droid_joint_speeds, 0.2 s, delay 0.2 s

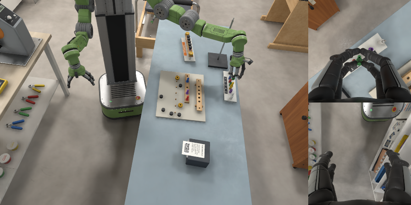R joints 11 -30 71 72 119 149 18, 422 -263 62, 0 0 -100, 0 100 0, 126, tips 18 -74 147, 18 74 147, -18 74 147, -18 -74 147. L joints 48 50 24 24 157 93 -133, 559 699 123, 29 19 -94, 55 -84 0, 0, tips 18 7 146, 18 -6 146, -18 -12 147, -18 11 147. Torso joints 690. Base. Camera 1382 -35 1143, -56 15 -82, 18 98 5

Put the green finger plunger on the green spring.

[0.00, 0.00, 0.00, 0.00, 0.00, 0.00, 0.00, 0.00, 0.000, 0.000, 0.000, 0.000, 0.000, 0.000, 0.000, 0.000, 0.000, 0.000, 0.000, 0.000, 0.00, 0.04, -0.14, -0.02, 0.06, -0.15, 0.05, 1.00, 0.000, 0.000, 0.000, 0.000, 0.000, 0.000, 0.000, 0.000, 0.000, 0.000, 0.000, 0.000, 0.000, 0.000, 0.000, 0.00]
